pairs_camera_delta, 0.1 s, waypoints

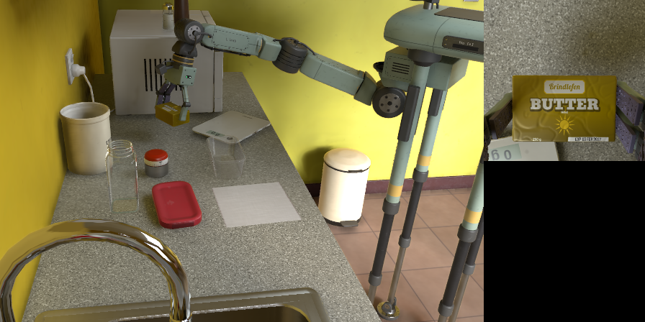R -212 -148 1515, -24 93 27, -67 -36 65, 96. Camera 647, 4 -89 -46

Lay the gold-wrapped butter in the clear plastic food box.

position x=+60 y=+5 z=-68 rotation rx=-0.3 ry=+9.6 rz=+4.5 grip=-1
